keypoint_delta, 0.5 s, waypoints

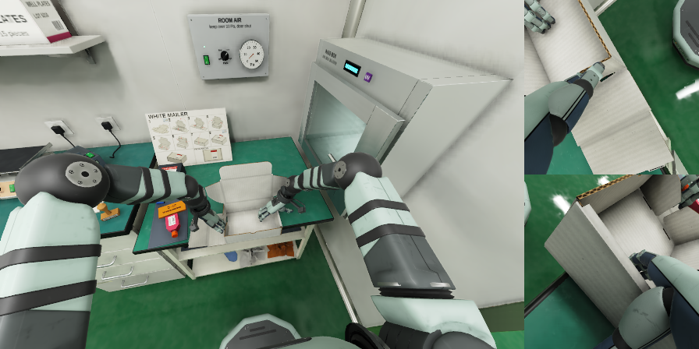R 64 688 413, 18 98 5, -96 19 -19, 81, tips 13 -31 89, 18 110 90, 3 111 91, -10 111 88. L -221 622 309, -50 82 -26, -73 -57 -39, 24, tips 47 -87 63, 22 -119 83, 3 -129 86, -15 -121 84. Base. Camera 1492, 0 71 70, 100 0 0

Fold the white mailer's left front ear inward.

R498511500511492497513502499t500500500i500500500m498495505r500500501 L573505489455464536458482517t500500500i501498498m501500500r500497496 B500500500
